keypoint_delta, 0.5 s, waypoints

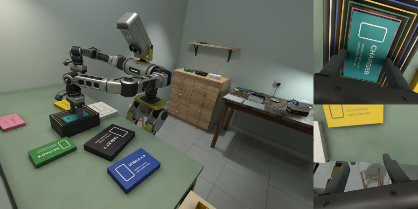R -525 363 1071, 0 100 0, -92 0 38, 66. L -399 451 747, 2 100 2, -79 0 62, 73. Base. Camera 526, 5 41 91, 99 -11 0

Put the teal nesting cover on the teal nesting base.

R500500500 L504502503498500492491501498 B500500500
